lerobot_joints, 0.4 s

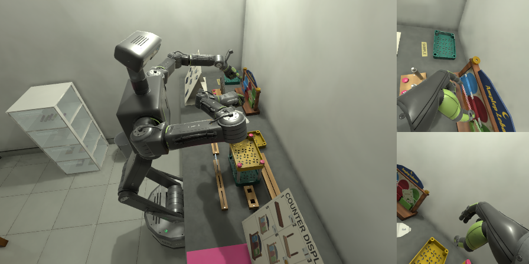R joints 100 11 -102 122 23 -90 104, 458 82 285, 53 14 -84, 81 22 55, 39, tips 15 20 124, 23 74 125, 7 74 125, -10 40 66, -21 39 59. L joints 74 74 -82 76 66 -44 125, 595 549 183, 72 -38 -59, -8 -88 47, 47, tips 16 -4 125, 15 -89 126, 6 -45 65, -10 -42 58, -22 -41 52. Torso joints 454. Base. Camera 229 -743 925, 1 72 -69, 99 -9 -8
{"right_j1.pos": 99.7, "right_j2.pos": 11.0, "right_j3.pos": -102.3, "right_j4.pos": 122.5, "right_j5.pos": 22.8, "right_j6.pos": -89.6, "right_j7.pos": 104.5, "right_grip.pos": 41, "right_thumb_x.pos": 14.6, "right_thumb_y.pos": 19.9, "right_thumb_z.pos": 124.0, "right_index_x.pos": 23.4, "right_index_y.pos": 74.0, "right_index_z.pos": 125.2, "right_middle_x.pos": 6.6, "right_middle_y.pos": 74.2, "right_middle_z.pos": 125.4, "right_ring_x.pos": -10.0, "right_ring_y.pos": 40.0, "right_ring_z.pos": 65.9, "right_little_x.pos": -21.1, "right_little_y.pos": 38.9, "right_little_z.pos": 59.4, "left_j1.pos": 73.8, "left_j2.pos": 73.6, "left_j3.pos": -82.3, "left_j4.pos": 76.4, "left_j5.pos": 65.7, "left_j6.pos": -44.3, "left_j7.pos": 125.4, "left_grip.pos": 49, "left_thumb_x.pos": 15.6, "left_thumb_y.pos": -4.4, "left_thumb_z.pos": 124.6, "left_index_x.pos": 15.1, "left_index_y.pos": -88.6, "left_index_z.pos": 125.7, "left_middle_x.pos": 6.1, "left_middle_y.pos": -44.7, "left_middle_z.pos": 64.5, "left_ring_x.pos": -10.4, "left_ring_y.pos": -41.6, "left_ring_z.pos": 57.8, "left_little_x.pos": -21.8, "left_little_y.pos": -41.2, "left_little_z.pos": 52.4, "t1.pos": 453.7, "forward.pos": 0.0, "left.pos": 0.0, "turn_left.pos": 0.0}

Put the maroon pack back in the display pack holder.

{"right_j1.pos": 99.7, "right_j2.pos": 11.0, "right_j3.pos": -102.3, "right_j4.pos": 122.5, "right_j5.pos": 22.8, "right_j6.pos": -89.7, "right_j7.pos": 104.5, "right_grip.pos": 41, "right_thumb_x.pos": 14.7, "right_thumb_y.pos": 19.7, "right_thumb_z.pos": 124.0, "right_index_x.pos": 23.4, "right_index_y.pos": 74.1, "right_index_z.pos": 125.1, "right_middle_x.pos": 6.6, "right_middle_y.pos": 74.2, "right_middle_z.pos": 125.4, "right_ring_x.pos": -10.2, "right_ring_y.pos": 39.6, "right_ring_z.pos": 65.3, "right_little_x.pos": -20.9, "right_little_y.pos": 39.0, "right_little_z.pos": 58.6, "left_j1.pos": 75.3, "left_j2.pos": 74.9, "left_j3.pos": -81.0, "left_j4.pos": 76.7, "left_j5.pos": 67.7, "left_j6.pos": -46.5, "left_j7.pos": 122.6, "left_grip.pos": 34, "left_thumb_x.pos": 15.7, "left_thumb_y.pos": -10.2, "left_thumb_z.pos": 124.8, "left_index_x.pos": 15.4, "left_index_y.pos": -82.9, "left_index_z.pos": 125.9, "left_middle_x.pos": 6.1, "left_middle_y.pos": -44.7, "left_middle_z.pos": 64.4, "left_ring_x.pos": -10.6, "left_ring_y.pos": -41.7, "left_ring_z.pos": 57.7, "left_little_x.pos": -21.2, "left_little_y.pos": -40.5, "left_little_z.pos": 52.9, "t1.pos": 453.7, "forward.pos": 0.0, "left.pos": -0.1, "turn_left.pos": 0.0}
